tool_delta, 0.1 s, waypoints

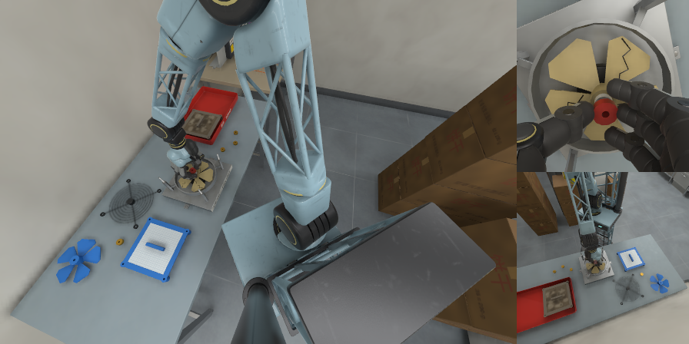R -301 679 398, -3 100 -3, -66 -5 -75, 22, tips 0 -21 174, 30 12 175, 0 25 179, -30 13 175. Camera 805, 0 87 49, 100 0 0

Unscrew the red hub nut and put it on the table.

R500502500499501485486t500514495i500499500m500484495r500500500
